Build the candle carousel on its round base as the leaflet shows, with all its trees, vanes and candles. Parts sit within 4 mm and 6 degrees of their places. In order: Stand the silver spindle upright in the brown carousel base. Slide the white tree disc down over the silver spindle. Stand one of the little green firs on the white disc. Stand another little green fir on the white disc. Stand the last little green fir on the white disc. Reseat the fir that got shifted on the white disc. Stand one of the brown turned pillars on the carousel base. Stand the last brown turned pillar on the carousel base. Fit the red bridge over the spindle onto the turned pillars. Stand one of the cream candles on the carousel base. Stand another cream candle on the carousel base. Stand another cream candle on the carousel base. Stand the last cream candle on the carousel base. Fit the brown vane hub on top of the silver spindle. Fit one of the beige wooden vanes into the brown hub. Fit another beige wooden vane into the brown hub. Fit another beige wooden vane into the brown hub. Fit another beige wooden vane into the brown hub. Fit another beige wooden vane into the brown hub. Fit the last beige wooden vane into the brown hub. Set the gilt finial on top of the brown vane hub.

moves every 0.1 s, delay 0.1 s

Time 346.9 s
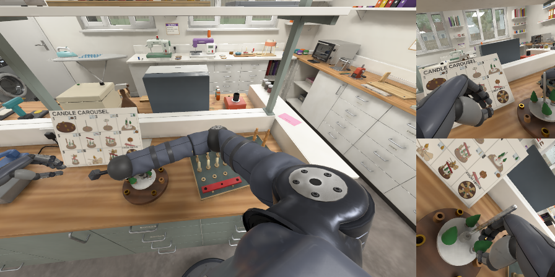C543 R433632338510599507477495597016t515528624i524559625m506559625r490542558l479541553e510585340 L367606322553577534501540409005t515463625i521443626m504443626r488443622l472440609e381582218 E459543

R501506500
R501505500
hold
hold
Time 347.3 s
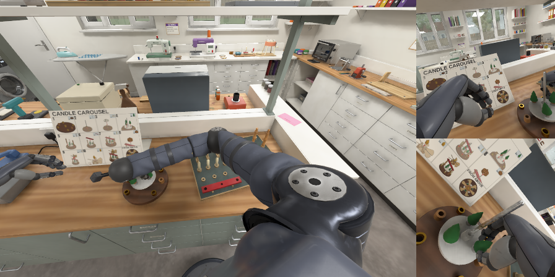C543 R433635338510599507477495597016t515528624i524559625m506559625r490542558l479541553e509586340 L367606322553578534500540408005t515463625i521443626m504443626r488443622l472440609e381582217 E459543

hold
hold
hold
hold
R500500500
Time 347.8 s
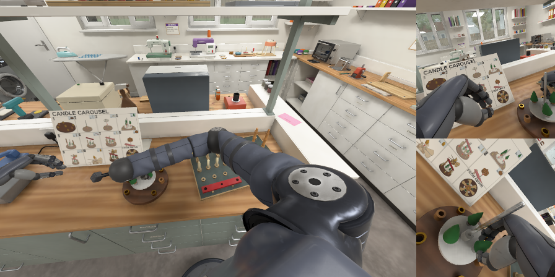C543 R433635338510599507477495597016t515528624i524559625m506559625r490542558l479541553e509586340 L367606322553578534501540408005t515463625i521443626m504443626r488443622l472440609e381582217 E459543

hold
R501500502500499501500
R502500505500498502500
R502501507500498503500
